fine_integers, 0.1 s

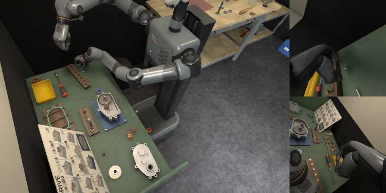R 583 -281 1094, 1 -1 -100, 72 70 0, 0, tips 17 39 107, 24 50 109, 6 44 69, -13 41 61. L 522 -328 863, 25 2 -97, -41 91 -9, 9, tips 17 -28 108, 26 -64 109, 6 -43 75, -13 -40 67. Base. Camera 678 600 1807, -37 -44 -82, -85 52 10
58302,-28120,109404,12196,28861,-32,0,1663,3928,10744,2422,5030,10877,560,4419,6853,-1331,4119,6100,52175,-32835,86292,-6252,28198,-485,903,1680,-2826,10804,2552,-6414,10914,560,-4345,7490,-1310,-4017,6672,0,0,0

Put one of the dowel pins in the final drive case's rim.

58295,-28093,109374,12196,28863,-34,0,1784,4099,10651,2429,4874,10794,560,4420,6843,-1319,4146,6175,52238,-32759,86296,-6228,28137,-527,904,1667,-2811,10810,2537,-6428,10920,560,-4346,7501,-1312,-4016,6682,1,-1,-1
